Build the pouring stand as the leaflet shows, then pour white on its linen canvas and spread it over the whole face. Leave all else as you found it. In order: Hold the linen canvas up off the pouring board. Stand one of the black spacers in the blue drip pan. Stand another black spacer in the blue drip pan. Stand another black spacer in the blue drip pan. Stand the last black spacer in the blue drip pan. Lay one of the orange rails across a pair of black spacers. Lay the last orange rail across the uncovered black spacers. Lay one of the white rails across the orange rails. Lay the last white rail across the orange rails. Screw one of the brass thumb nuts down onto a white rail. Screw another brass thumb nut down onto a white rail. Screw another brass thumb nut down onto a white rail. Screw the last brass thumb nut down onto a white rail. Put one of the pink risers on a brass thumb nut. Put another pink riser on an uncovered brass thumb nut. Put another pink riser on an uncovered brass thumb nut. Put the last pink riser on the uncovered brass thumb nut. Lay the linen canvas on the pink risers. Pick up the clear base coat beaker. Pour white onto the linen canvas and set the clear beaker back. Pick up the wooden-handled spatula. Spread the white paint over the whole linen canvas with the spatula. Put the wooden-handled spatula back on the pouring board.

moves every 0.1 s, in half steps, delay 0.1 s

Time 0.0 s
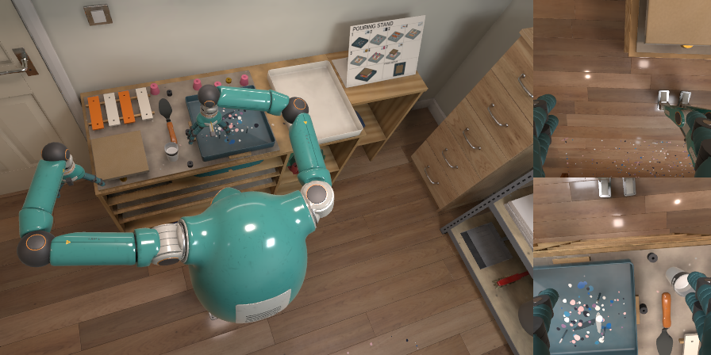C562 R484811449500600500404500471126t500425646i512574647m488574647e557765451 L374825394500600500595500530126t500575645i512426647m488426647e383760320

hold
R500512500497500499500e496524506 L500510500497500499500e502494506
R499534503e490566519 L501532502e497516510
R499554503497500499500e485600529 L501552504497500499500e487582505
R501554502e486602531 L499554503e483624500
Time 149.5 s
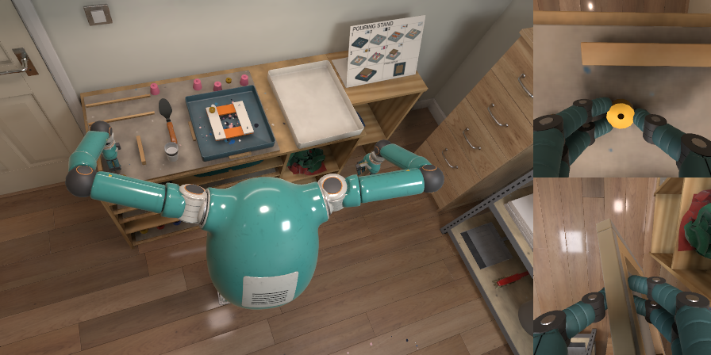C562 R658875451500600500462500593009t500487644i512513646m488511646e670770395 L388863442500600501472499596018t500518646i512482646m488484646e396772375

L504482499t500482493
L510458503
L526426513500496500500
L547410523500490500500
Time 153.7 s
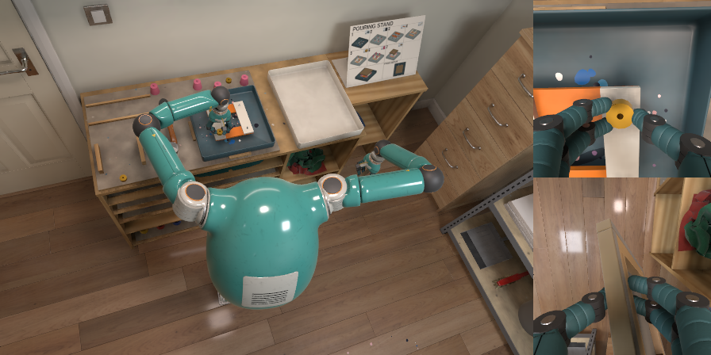C562 R658875451500600500462500593009t500487644i512513646m488511646e670770395 L492850482500600500403500475017t500517646i512482646m488484646e431789439

L503500501
hold
L499502503
L497502503
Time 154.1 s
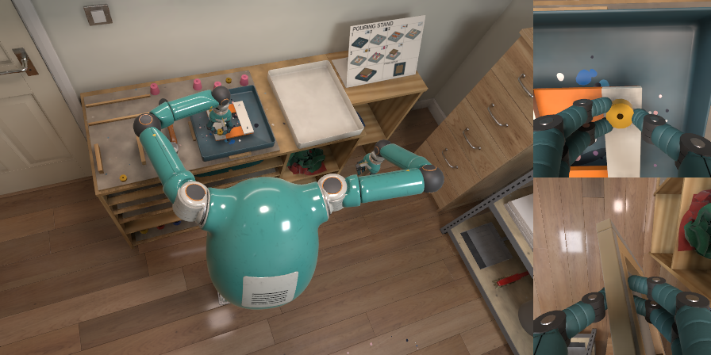C562 R658875451500600500462500593009t500487644i512513646m488511646e670770395 L492850482500600500403500475017t500517646i512482646m488484646e431789439

L496502501
L496504500
L497502499
L497500499
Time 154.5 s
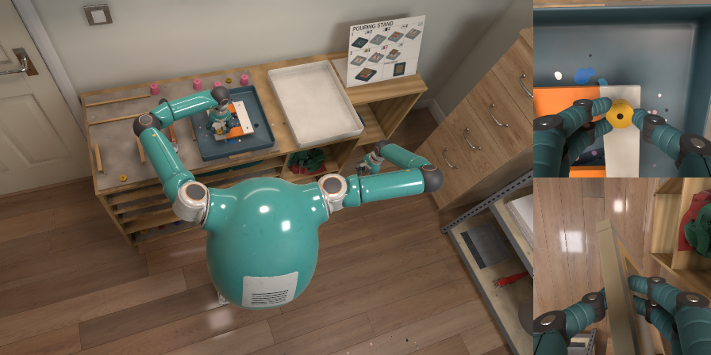C562 R658875451500600500462500593009t500487644i512513646m488511646e670770395 L491850482500600500403500475017t500517646i512482646m488484646e431790439

L499500496
hold
L500502496
hold
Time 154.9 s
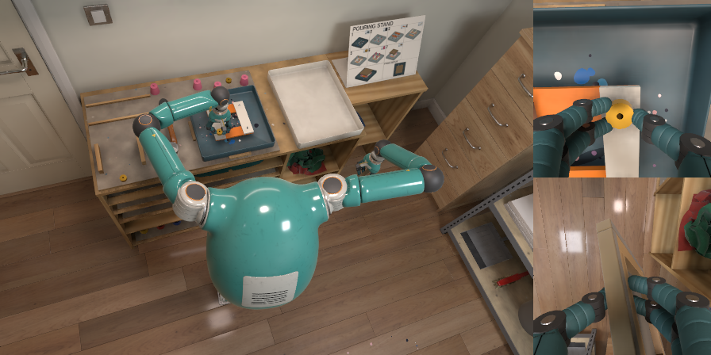C562 R658875452500600500462500593009t500487644i512513646m488511646e670770395 L491850482500600500403500475017t500517646i512482646m488484646e430790439

L501502497
L502504499
hold
L499502498
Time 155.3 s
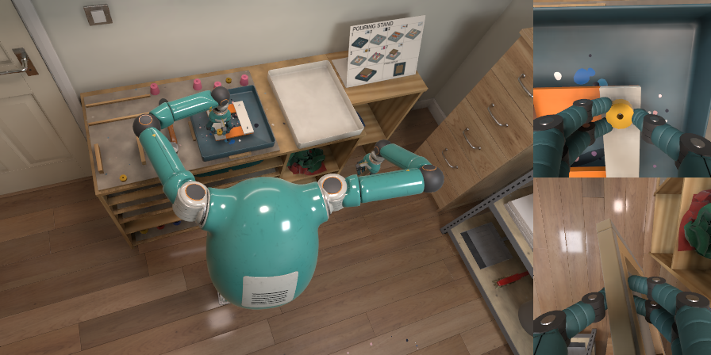C562 R658875451500600500462500593009t500487644i512513646m488511646e670770395 L492851482500600500403500475017t500517646i512482646m488484646e431790439

L499500498
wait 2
L499504498499508498500
L499508498499518498500
L500508500500538500500
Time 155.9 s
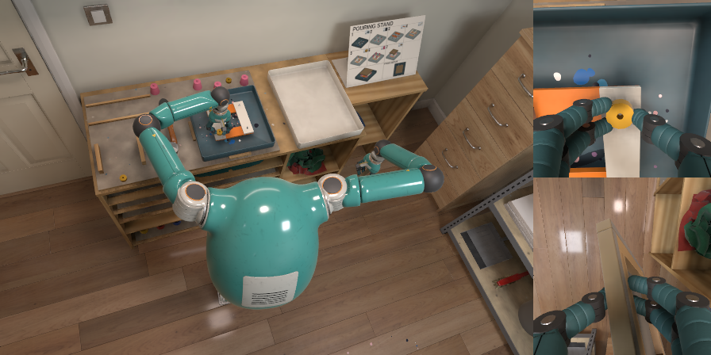C562 R658875452500600500462500593009t500487644i512513646m488511646e670770395 L491851482500600500403500477017t500517646i512482646m488484646e430790439

L502506499500560500500
L501502497500584500500
L501502497500602500500
L502502499500612500500
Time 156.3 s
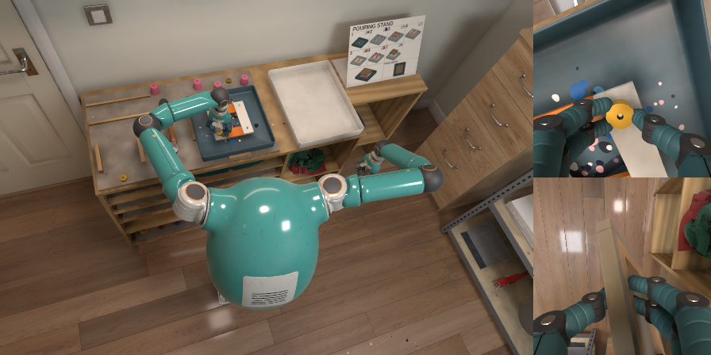C562 R658875452500600500462500593009t500487644i512513646m488511646e670770395 L492852483500600500402500518017t500517646i512482646m488484646e430791439

L501502497500616500500
L501502497499616498500
L501502497499614498500
L501502497500614500500e503494501
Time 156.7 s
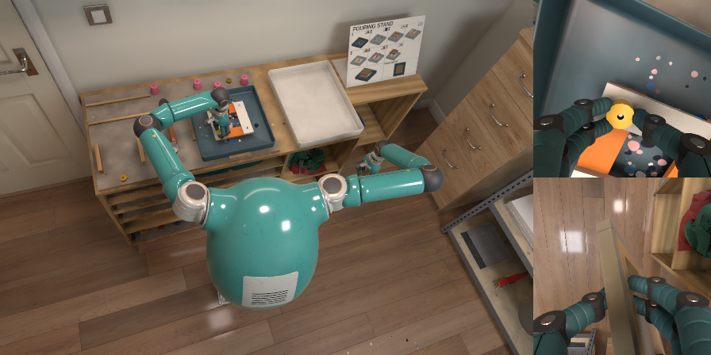C562 R658875451500600500462500593009t500487644i512513646m488511646e670770395 L492852483501600500446500584017t500518646i512483646m488484646e431791439

L501502497500614500500
L501502497500616500500
L501502497500616500500
L501502497500614500500
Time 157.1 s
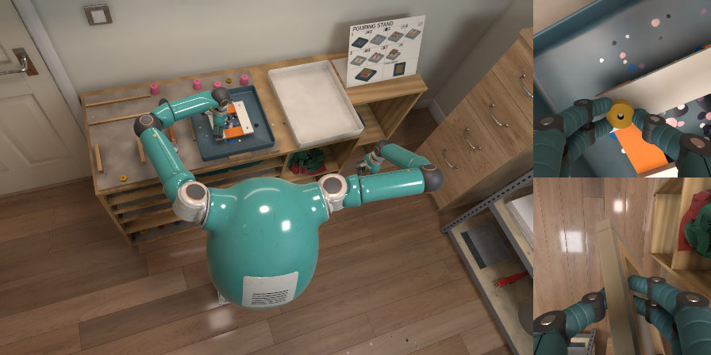C562 R658875451500600500462500593009t500487644i512513646m488511646e670769395 L492852483501600500526500597017t500518646i512483646m488485646e431790439

L501502497499614498500
L500502496499614498500
L500502496500614500500
L499502496500614500500
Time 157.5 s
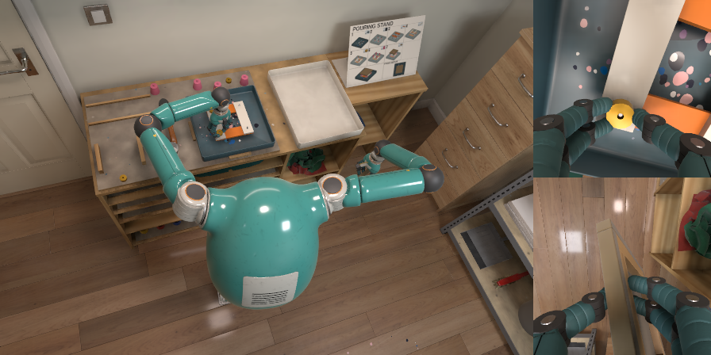C562 R658875451500600500462500593009t500487644i512513646m488511646e670769395 L492852483501600499589499546017t500518646i512482646m488485646e431791439

L499502496499614498500
L499502496499614498500e498494501
L499502498500614500500
L499502498500614500500
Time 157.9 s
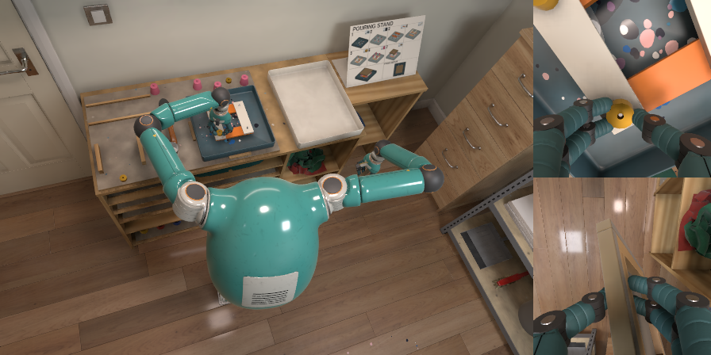C562 R658875451500600500462500593009t500487644i512513646m488511646e670770395 L492852482501600499593499464017t500518646i512482646m488485646e431790439

L499502498499614498500
L499502498499612498500
L499502498499614498500
L499502498499614498500
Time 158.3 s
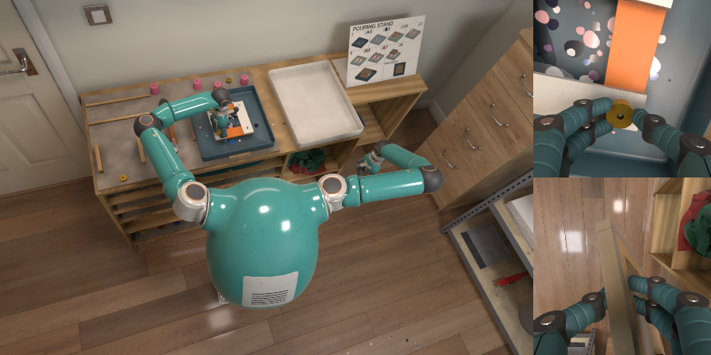C562 R658875452500600500462500593009t500487644i512513646m488511646e670770394 L492852482500600499537499407017t500517646i512482646m488484646e431790439

L499502498499612498500
L499502498500614500500e499494498
L499502498500606500500
L499502498500568500500
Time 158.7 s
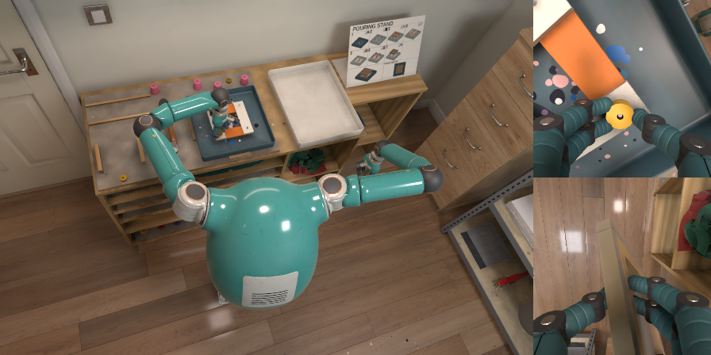C562 R658875452500600500462500593009t500487644i512513646m488511646e670770395 L492852482500600500456500410017t500517646i512482646m488484646e431790439

Li500511497m500516493
hold
hold
L500500500500500500500
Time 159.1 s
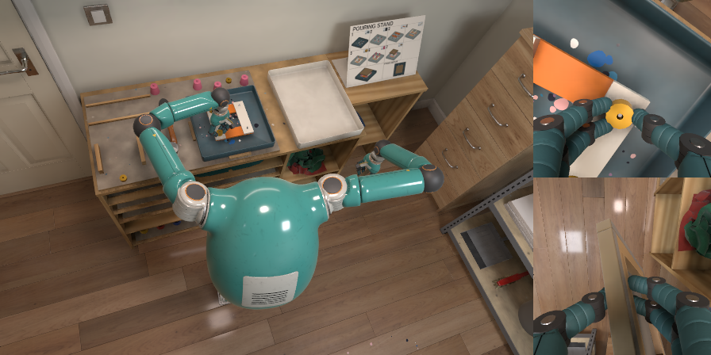C562 R658875451500600500462500593009t500487644i512513646m488511646e670769395 L492852482500600500431500428017t500517646i512482647m488484646e431790439

hold
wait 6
L499500498500498500500t500489496i500508498m500511496
L499502498500494500500t500497499i500502499m500503499
L499502498500494500500t500501500i500499500m500499500
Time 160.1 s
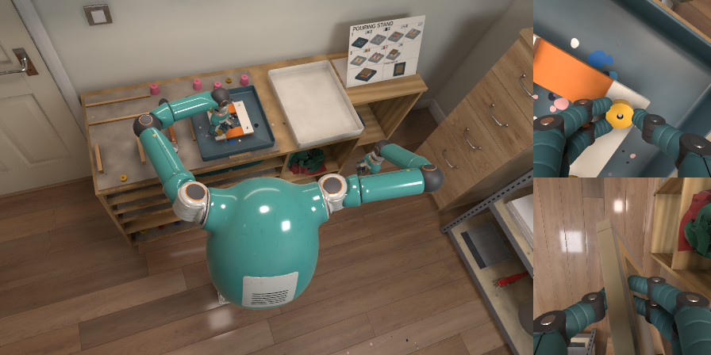C562 R658875451500600500462500593009t500487644i512513646m488511646e670769395 L492852482500600500432500427017t500517646i512482647m488484646e431790439

L499502498500492500500t500502500i500498500m500498500
L499502498500484500500t500503500i500497500m500497500
L500500500500470500500t500504500i500496500m500497500
L502500499500438500500
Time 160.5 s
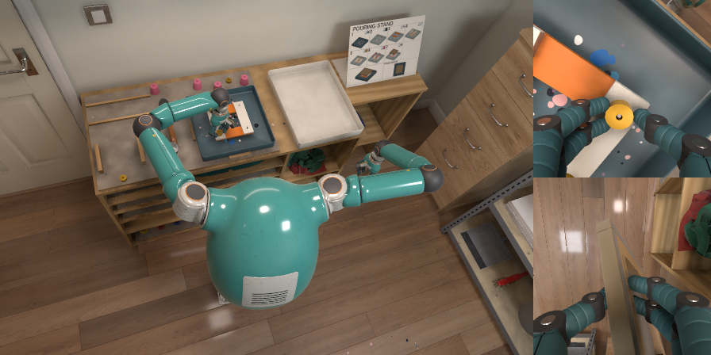C562 R658875451500600500462500593009t500487644i512513646m488511646e670769395 L492852482500600500439500420023t500520646i512479647m488480647e431790439

L502500499500404500500
L502500499500388500500i500501500
L502500499500386500500i500501500
L502500499498386501500
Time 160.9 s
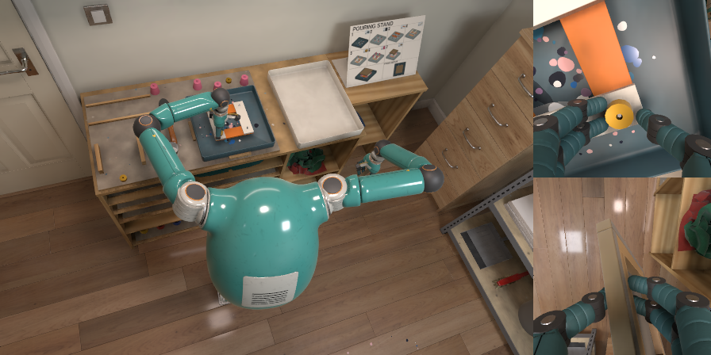C562 R658875451500600500462500593009t500487644i512513646m488511646e670769395 L492852482500600500504500400028t500523646i512477647m488479647e431791439

L502500499498384501500
L501500502501384502500m500499500e503494501
L501500502501384502500
L501498502500384500500
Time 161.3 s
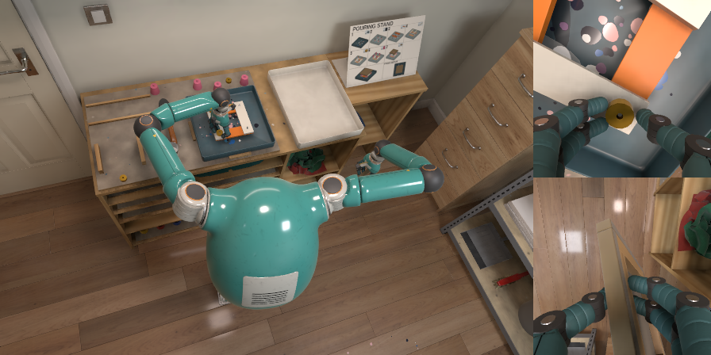C562 R658875452500600500462500593009t500487644i512513646m488511646e670769395 L492852482500600500577500437028t500523646i512478647m488478647e431791439

L503502501500384500500
L501500502500384500500
L501500502500384500500
L499500503500386500500
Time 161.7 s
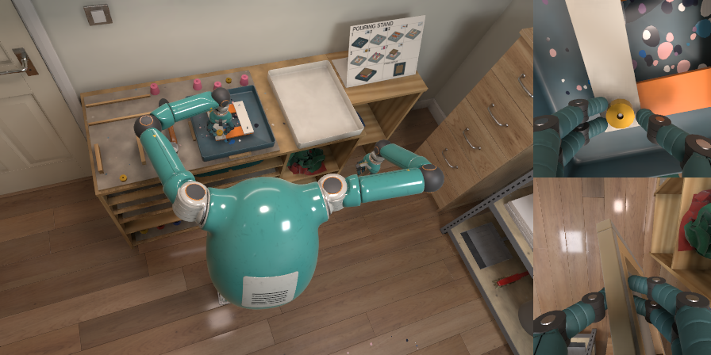C562 R658875451500600500462500593009t500487644i512513646m488511646e670769395 L492852482501600500599499516028t500523646i512478647m488478647e431791439

L499500503499386503500e501494502
L498500501498384501500
L500500500500384500500
L500500500501386502500
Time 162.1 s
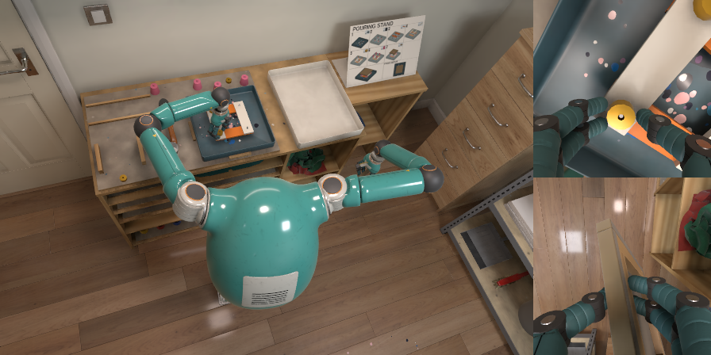C562 R658875451500600500462500593009t500487644i512513646m488511646e670770395 L492852483501600500553500585028t500523646i512478647m488478647e431791439

L498500501499386503500
L498500501500384500500
L498500501500386500500
L497500499500386500500
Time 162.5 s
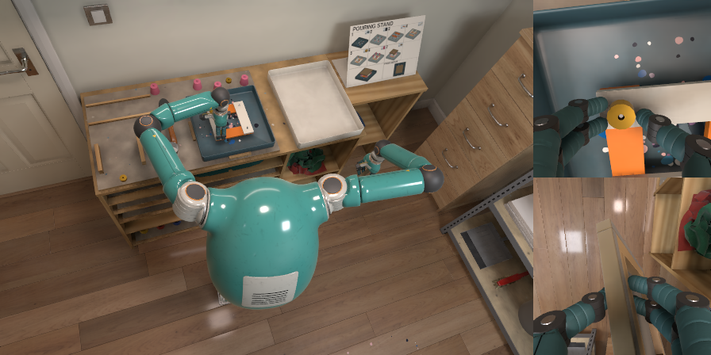C562 R658875452500600500462500593009t500487644i512513646m488511646e670770395 L492852483501600500471500596028t500523646i512478647m488478647e431792439

L497500499500386500500e500494500
L497500499498384501500
L499498498498384501500
L499502498501384502500
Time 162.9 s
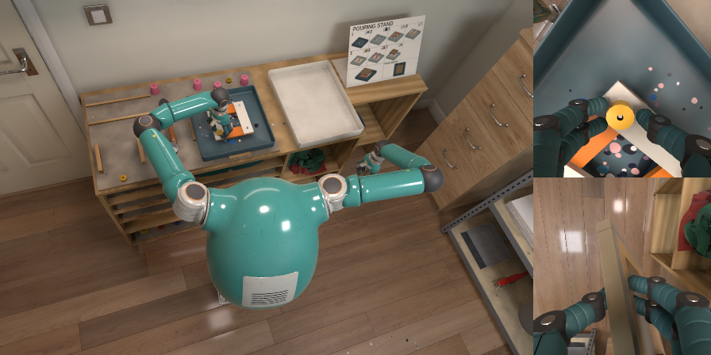C562 R658875451500600500462500593009t500487644i512513646m488511646e670769395 L492852483501600500409501542028t500523646i512478647m488478647e431791439

L499500498501392502500
L499502498500434500500
L500504500500474500500
hold
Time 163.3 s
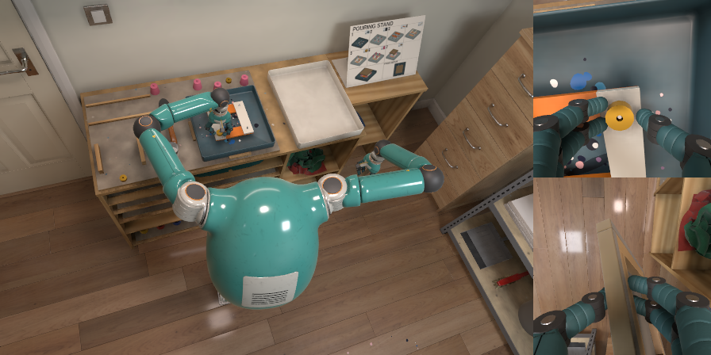C562 R658875451500600500462500593009t500487644i512513646m488511646e670769395 L491853482500600500402500482028t500523646i512478647m488478647e430792439

hold
L500502500500504500500t500495500i500504500m500504500
L500500500500506500500t500494500i500505500m500505500
L500500500500506500500t500494500i500505500m500505500
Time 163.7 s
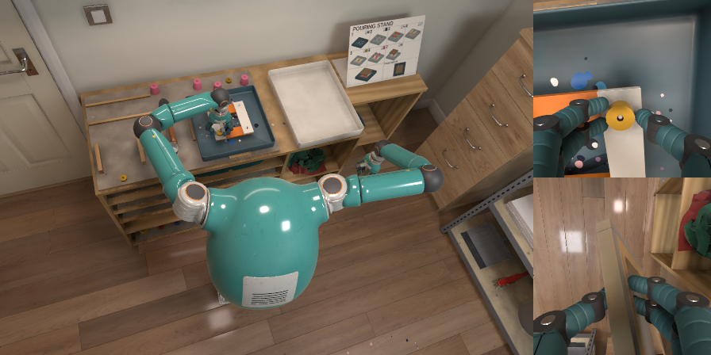C562 R658875451500600500462500593009t500487644i512513646m488511646e670769395 L492853482500600500401500483024t500521646i512479647m488480647e431792439

L500500500500508500500t500499499i500501500m500505500
L500500500500516500500t500492497i500504498m500504498
L500500500500530500500t500486495i500509497m500508497
L500500500500562500500t500485494i500511496m500510496
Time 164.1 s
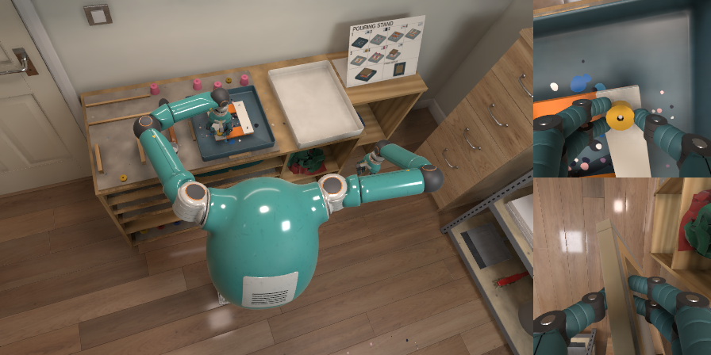C562 R658875451500600500462500593009t500487644i512513646m488511646e670770395 L492853482500600500400500492020t500519646i512481646m488482647e431792439

L501500502500596500500t500489495i500508497m500508497
L503500501499612498500t500489496m500509497
L503498501499616498500i500508498
L502498499500616500500e500492500
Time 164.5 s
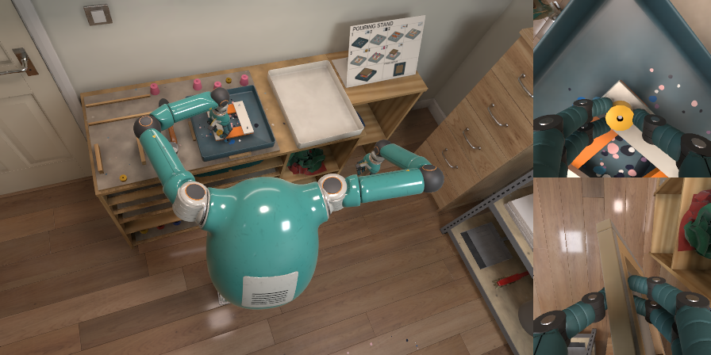C562 R658875451500600500462500593009t500487644i512513646m488511646e670769395 L492853483500600500418500557018t500518645i512482646m488482646e431792439

L502500499500616500500
L502500499499616498500t500488495i500508497
L502500499499614498500t500486495i500509497m500510497
L503500497500614500500t500487495i500508497m500509497
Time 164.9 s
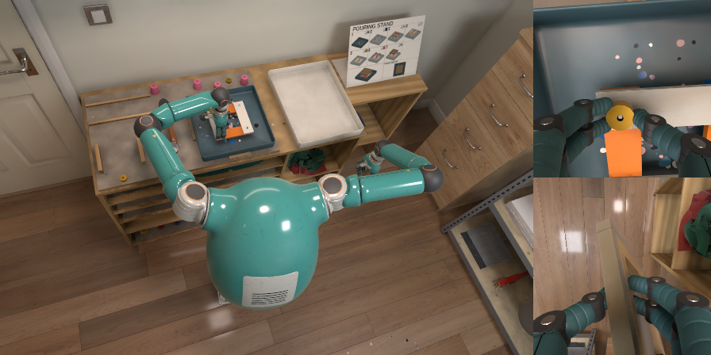C562 R658875451500600500462500593009t500487644i512513646m488511646e670769395 L492853483501600500489500599018t500518645i512483646m488483646e431791439

L503500497500616500500t500486495i500509497m500510497
L501500497499616498500t500484494i500511496m500511496
L501500497499616498500m500512496
L500500496499616498500e500492500
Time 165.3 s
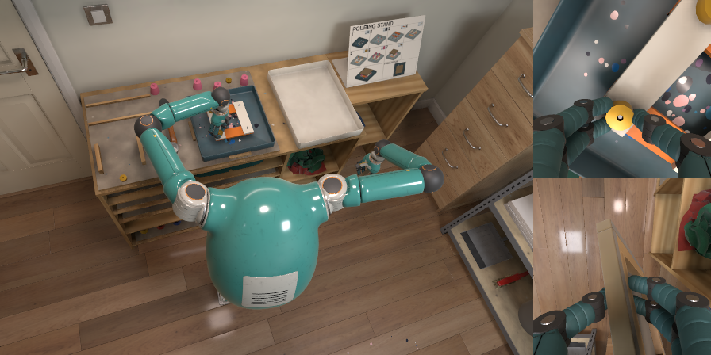C562 R658875452500600500462500593009t500487644i512513646m488511646e670769395 L492853483501600500567500574017t500517645i512483646m488483646e431792439

L500498496500616500500
L500498496500614500500
L499500496500616500500
L499500496500616500500
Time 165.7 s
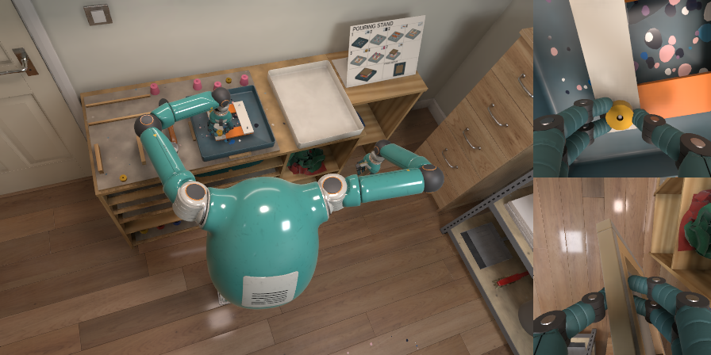C562 R658875452500600500462500593009t500487644i512513646m488511646e670769395 L493853483500600499600500499017t500517645i512483646m488483647e431791440

L499498496500616500500
L497498497499614498500
L497500497499614498500
L497498497500616500500
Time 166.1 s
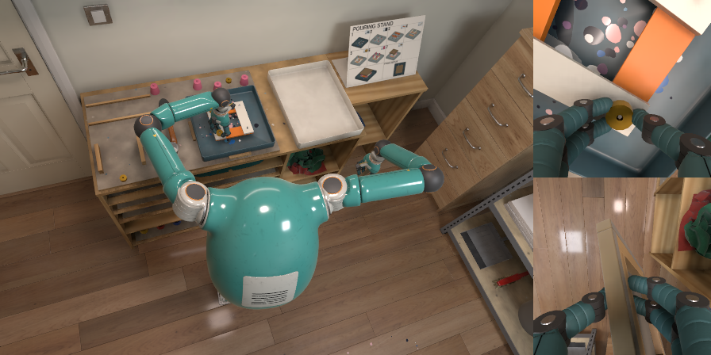C562 R658875452500600500462500593009t500487644i512513646m488511646e670769395 L492853482501600499566499425017t500517645i512483646m488483646e431791439

L497498499500616500500
L497498499500616500500
L496498500500616500500t500487495i500510497m500510496e497492499
L496498500499616498500t500490496i500508497m500509497
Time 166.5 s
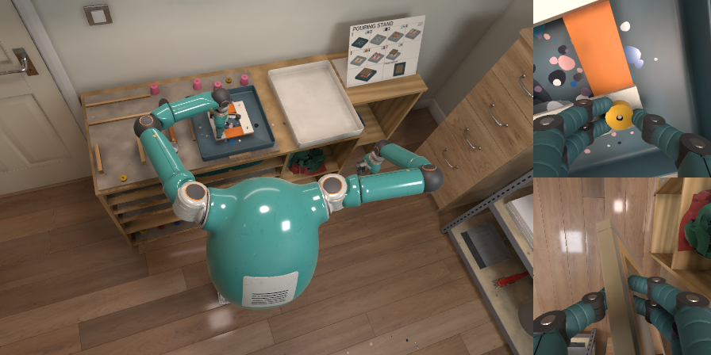C562 R658875451500600500462500593009t500487644i512513646m488511646e670769395 L492853482500600500487500401017t500517645i512482646m488483647e431791439

L498498501499608498500t500489496i500509497
L498500501500570500500t500487495i500510496m500511496
Lt500489496i500509497m500510497
L500500500500504500500
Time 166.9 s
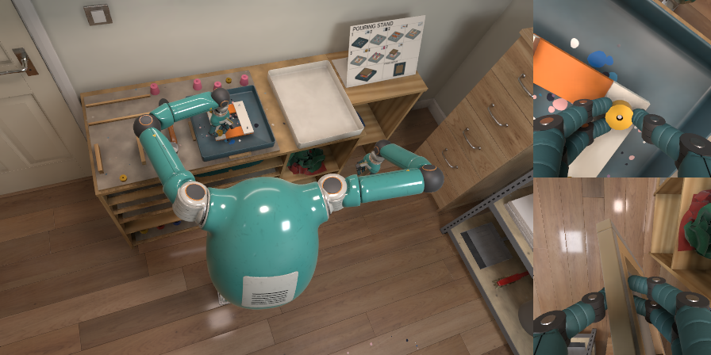C562 R658875451500600500462500593009t500487644i512513646m488511646e670769395 L492853482500600500431500427018t500517646i512482646m488483646e431791439

Lt500487495i500510497m500511496
Lt500489496i500508497m500509497
L500498500500498500500t500496499i500503499m500503499
L500498500500494500500t500501500i500499500m500499500
L500498500500494500500t500502500i500498500m500498500
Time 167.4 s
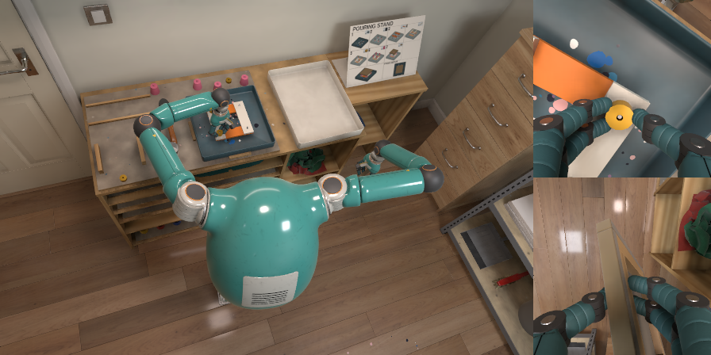C562 R658875451500600500462500593009t500487644i512513646m488511646e670769395 L492853482500600500432500427019t500518646i512482646m488482647e431791439

L500498500500492500500t500503500i500497500m500497500
L500498500500484500500t500503500i500497500m500497500
L500498500500470500500i500497500
L499500498500438500500t500502500
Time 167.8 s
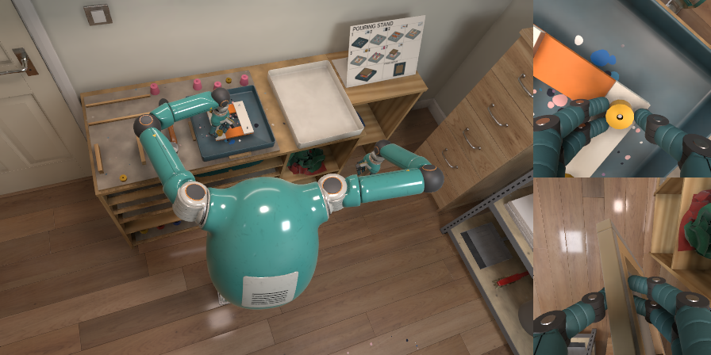C562 R658875451500600500462500593009t500487644i512513646m488511646e670769395 L492852482500600500440500420025t500521646i512479647m488479647e431790439

L499502498500406500500i500500499
L502500499500388500500i500501500
L502500499501386502500e503494501
L502500499501386502500
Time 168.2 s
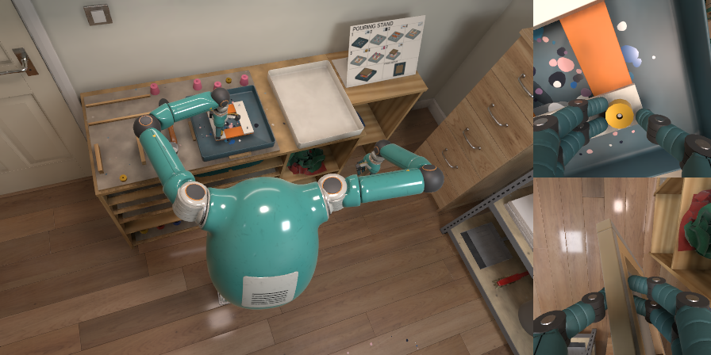C562 R658875451500600500462500593009t500487644i512513646m488511646e670769395 L492852482500600499504499400027t500523646i512478646m488478647e431791439

L503500501500384500500
L503502501500384500500
L501500502500384500500
L501500502500386500500
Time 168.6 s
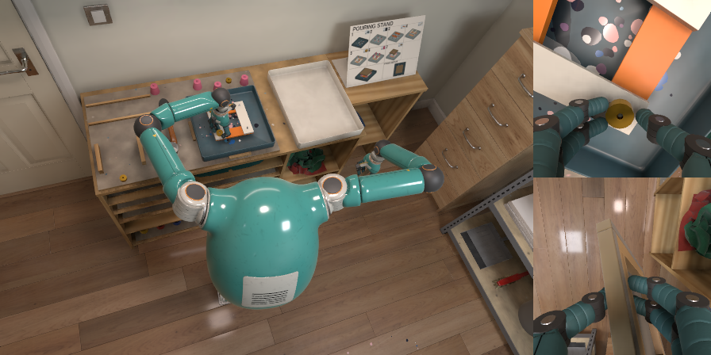C562 R658875451500600500462500593009t500487644i512513646m488511646e670769395 L492852482500600499578500437027t500523646i512478647m488478647e431791439

L500500500500386500500
L500500500500386500500e501494502
L501498502499384503500
L501498502499384503500
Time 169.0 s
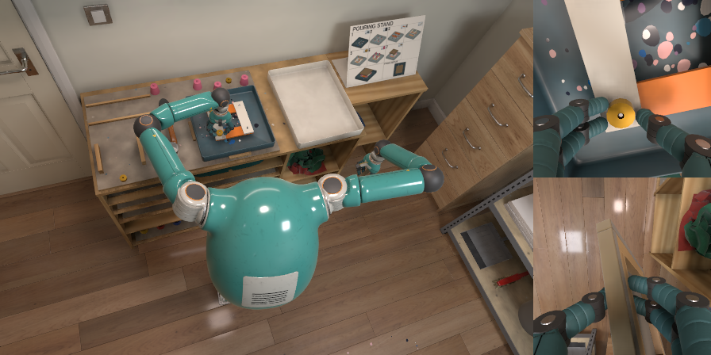C562 R658875451500600500462500593009t500487644i512513646m488511646e670769395 L492852482501600500599499516027t500523646i512478647m488478647e431791439

L501500502500384500500
L498502501500384500500
L498500501500386500500
L498500501501386502500
